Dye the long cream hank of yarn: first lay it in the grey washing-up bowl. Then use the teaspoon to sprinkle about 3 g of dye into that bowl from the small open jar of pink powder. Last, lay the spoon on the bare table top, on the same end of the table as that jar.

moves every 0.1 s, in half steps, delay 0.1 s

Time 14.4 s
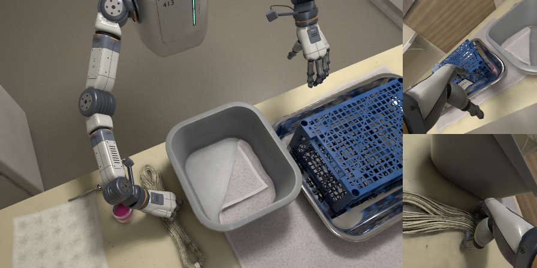C560 R468749321502599487599500511022t517518606i518565607m506544574r490540566l478539559e422691382 L570689412500600500458500591096t515512623i521394624m504394625r487393622l472396602e583665494

hold
Rt499500500i500495500
R496500501t499503500i500498499
R492486498t500507499i501494498m500500497r500500498l501500498
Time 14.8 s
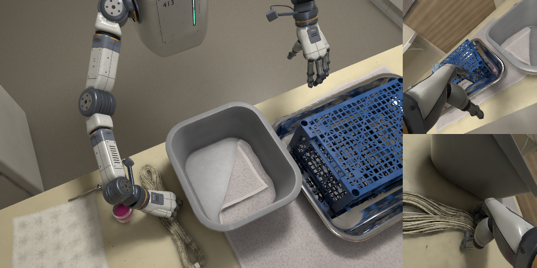C560 R468749321502599487599500511021t517517607i518564608m506544574r490540566l478539559e422691382 L570689412500600500458500591096t515512623i521394624m504394625r487393622l472396602e583665494

R488466493t500512497i502490495r500500497
R486440490t501512496i502488494m500500497l501501497
R483426490t501508497i502490496m500500497r500500497
R482420488501500497500t501504498i501492498m500500497r500500497l501500498
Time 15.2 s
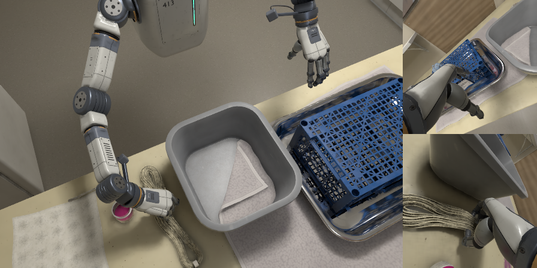C560 R465740320501599487599500511017t516522607i518564608m506544571r490540563l479540557e419688382 L570689412500600500457500591096t515512623i521394624m504394625r487393622l472396602e583665494

R485414488502500496500m500500497l500500498
R489410491503502491500t501504498m500500497r500500497l500500498e483462490
R492404496503504486500m500500497l500500498
R496398501505504482500t501506497i502490496m500500497r500501497l500501498
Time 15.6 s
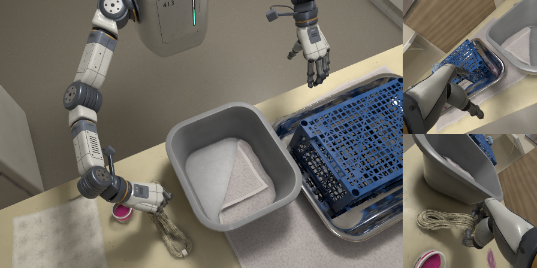C560 R463721318506599488599495510017t515522608i517565609m506544567r490540560l479540554e415681380 L570689412500600500457500591096t515512623i521394624m504394625r487393622l472396602e583665494

R501392502506504477500t502507497i502488495m500500497l500501498
R501394502506506474500t502508496i502487494r500501498l500501498
R501392502506506474500t502506497i502488495m500501498r500501498
R501396502506506474500t502507497i502487494
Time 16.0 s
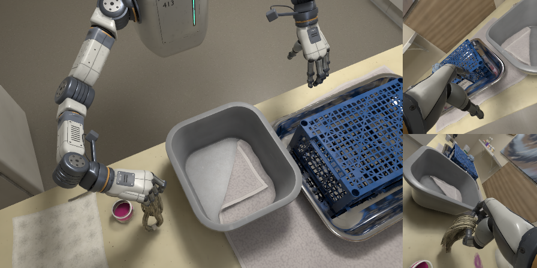C560 R463694319526596492597475505016t515524606i517566609m506544564r490541557l478541551e412673378 L570689412500600500457500591096t515512623i521394624m504394625r487393622l472396602e583665494

R501394502506506474500t503508497i503486493r499501499
R502394503508506476500t503509497i503484493r499502499
R505394504506506477500t503509497i503484492
R511398505505506475500
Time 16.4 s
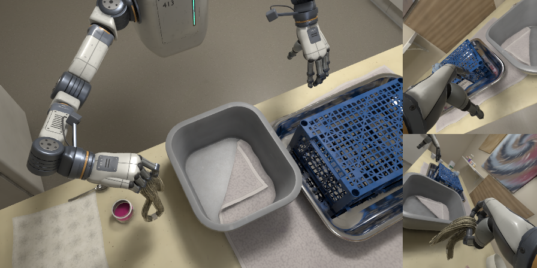C560 R464673320542591495591458500015t514525606i518566610m506545563r490543556l478542551e412668377 L570689412500600500458500591096t515512623i521394624m504394625r487393622l472396602e583665494

R520402508505506475500i502483491e503476498
R546420517504508481500e503492498
R571444527504510488500t504508498e506512501
R590472533503510493500e509520499
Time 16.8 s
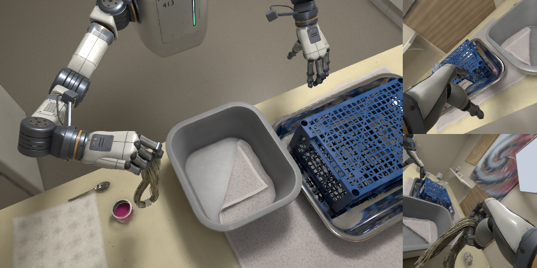C560 R472653323555583495583444494014t513526605i517566610m506545563r490543556l478542551e413664376 L570689412500600500458500591096t515512623i521394624m504394625r487393622l472396602e583665494

R598490535501510497500
R601500535499508498500
R602500537500508500500
R600500537500510500500
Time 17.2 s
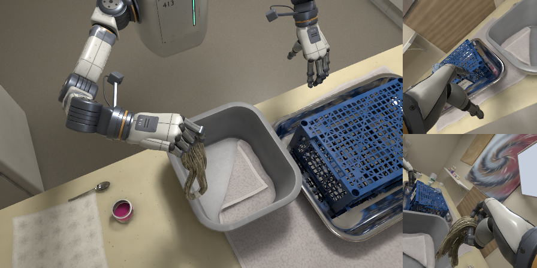C560 R494651330557582492581443489014t513527605i517566610m506545563r490543556l478542551e417668376 L570689412500600500457500591096t515512623i521394624m504394625r487393622l472396602e583665494

R602500537500510500500
R601510535499510503500
R596522534501508504500
R572552528503506512500
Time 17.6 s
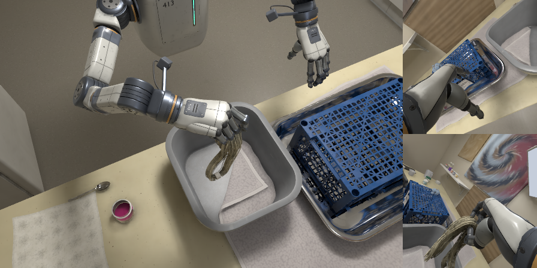C560 R517652338555583488581444483014t513527605i517566610m506545563r490543556l478542551e427669374 L570689412500600500457500591096t515512623i521394624m504394625r487393622l472396602e583665494

R546582517503506519500e520512501
R519600507504504524500e502518503
R500604500505502525500
R491604497505500525500t505508497
